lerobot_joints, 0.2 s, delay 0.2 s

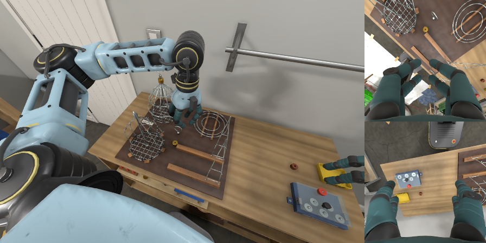R joints 110 71 -90 121 105 -103 -39, 386 -274 349, 0 0 -100, 0 100 0, 112, tips 19 -66 131, 19 66 131, -19 66 131, -19 -66 131. L joints 100 55 -84 122 -78 100 35, 382 179 319, -2 2 -100, 83 -56 -3, 14, tips 19 15 131, 19 -15 131, -19 -15 131, -19 15 131. Torso joints 769. Base. Head 30 50. Camera 120 38 665, 56 32 -77, 50 -87 0
{"right_j1.pos": 109.8, "right_j2.pos": 71.3, "right_j3.pos": -90.1, "right_j4.pos": 120.9, "right_j5.pos": 105.2, "right_j6.pos": -102.6, "right_j7.pos": -38.7, "right_grip.pos": 100, "right_thumb_x.pos": 18.6, "right_thumb_y.pos": -65.9, "right_thumb_z.pos": 131.2, "right_index_x.pos": 18.6, "right_index_y.pos": 65.7, "right_index_z.pos": 131.2, "right_middle_x.pos": -18.6, "right_middle_y.pos": 65.7, "right_middle_z.pos": 131.2, "right_ring_x.pos": -18.6, "right_ring_y.pos": -65.7, "right_ring_z.pos": 131.2, "left_j1.pos": 99.6, "left_j2.pos": 55.0, "left_j3.pos": -84.4, "left_j4.pos": 122.3, "left_j5.pos": -77.5, "left_j6.pos": 99.6, "left_j7.pos": 34.7, "left_grip.pos": 13, "left_thumb_x.pos": 18.6, "left_thumb_y.pos": 15.0, "left_thumb_z.pos": 131.0, "left_index_x.pos": 18.6, "left_index_y.pos": -15.3, "left_index_z.pos": 131.0, "left_middle_x.pos": -18.6, "left_middle_y.pos": -14.8, "left_middle_z.pos": 130.9, "left_ring_x.pos": -18.6, "left_ring_y.pos": 14.8, "left_ring_z.pos": 130.7, "t1.pos": 769.1, "forward.pos": 0.0, "left.pos": 0.0, "turn_left.pos": 0.0, "pan.pos": 30.0, "tilt.pos": 50.0}

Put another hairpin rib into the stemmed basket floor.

{"right_j1.pos": 109.9, "right_j2.pos": 71.4, "right_j3.pos": -90.0, "right_j4.pos": 121.0, "right_j5.pos": 105.3, "right_j6.pos": -102.7, "right_j7.pos": -38.7, "right_grip.pos": 100, "right_thumb_x.pos": 18.6, "right_thumb_y.pos": -65.8, "right_thumb_z.pos": 131.2, "right_index_x.pos": 18.6, "right_index_y.pos": 65.7, "right_index_z.pos": 131.2, "right_middle_x.pos": -18.6, "right_middle_y.pos": 65.7, "right_middle_z.pos": 131.2, "right_ring_x.pos": -18.6, "right_ring_y.pos": -65.7, "right_ring_z.pos": 131.2, "left_j1.pos": 99.4, "left_j2.pos": 29.1, "left_j3.pos": -88.5, "left_j4.pos": 105.5, "left_j5.pos": -79.1, "left_j6.pos": 93.8, "left_j7.pos": 75.6, "left_grip.pos": 13, "left_thumb_x.pos": 18.6, "left_thumb_y.pos": 14.6, "left_thumb_z.pos": 130.9, "left_index_x.pos": 18.6, "left_index_y.pos": -15.6, "left_index_z.pos": 131.2, "left_middle_x.pos": -18.6, "left_middle_y.pos": -14.2, "left_middle_z.pos": 131.0, "left_ring_x.pos": -18.6, "left_ring_y.pos": 14.9, "left_ring_z.pos": 130.6, "t1.pos": 768.8, "forward.pos": -0.2, "left.pos": -0.1, "turn_left.pos": 0.0, "pan.pos": 29.9, "tilt.pos": 50.0}
